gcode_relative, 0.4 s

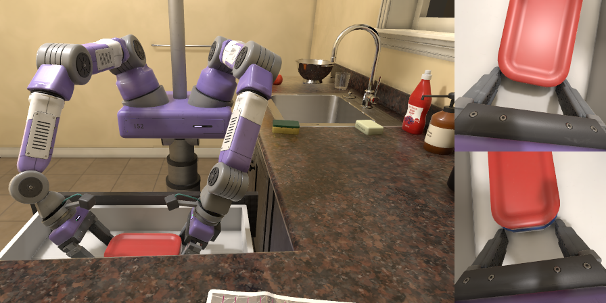R 547 -127 781, 0 58 -81, 100 1 0, 81. L 550 54 780, 1 -48 -87, -100 -1 -1, 94. Camera 1123 138 1304, -91 3 -41, 3 100 2

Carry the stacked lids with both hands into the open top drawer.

T1 G91 G1 X-0.8 Y-16.1 Z27.5 A0.0 B0.0 C0.0 S94.0
T2 G91 G1 X-0.8 Y16.0 Z27.6
